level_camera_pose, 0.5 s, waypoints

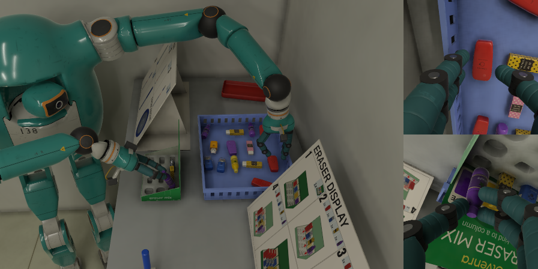R -103 778 737, 79 60 8, -39 39 83, 8, tips 0 -10 144, 12 16 147, -12 13 146. L 249 782 841, 18 98 0, -98 18 0, 29, tips 0 34 144, 12 -9 156, -12 -13 156. Base. Camera 862, 1 65 76, 100 -2 0
R474695434579560508461539583008t500500500i500500500m500500500 L562695460518598500402518500029t500500500i500500500m500500500 B500500500

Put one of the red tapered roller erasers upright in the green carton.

R474697433580560506465539585000t500506498m500492497 L563701461518598500402517487026t500498499
